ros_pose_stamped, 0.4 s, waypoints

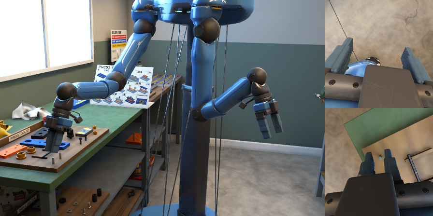R 713 34 930, 38 14 -91, 35 -94 0, 22. L 50 554 998, -4 39 -92, 100 9 0, 94. Base. Camera 1129 1133 1376, -64 -73 -24, -75 66 2
right_pose: {position: {x: 0.7127, y: 0.0340, z: 0.9298}, orientation: {x: -0.962, y: -0.176, z: -0.205, w: 0.037}}
right_gripper: {position: 0.0221}
left_pose: {position: {x: 0.0496, y: 0.5539, z: 0.9978}, orientation: {x: -0.662, y: -0.721, z: -0.136, w: 0.150}}
left_gripper: {position: 0.0940}
base: {forward: 0.0000, left: 0.0000, turn_left: 0.000}

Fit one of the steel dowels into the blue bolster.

right_pose: {position: {x: 0.7124, y: 0.0347, z: 0.8992}, orientation: {x: -0.962, y: -0.176, z: -0.206, w: 0.037}}
left_pose: {position: {x: 0.0494, y: 0.5538, z: 0.9979}, orientation: {x: -0.662, y: -0.721, z: -0.136, w: 0.150}}
base: {forward: 0.0001, left: 0.0000, turn_left: 0.000}
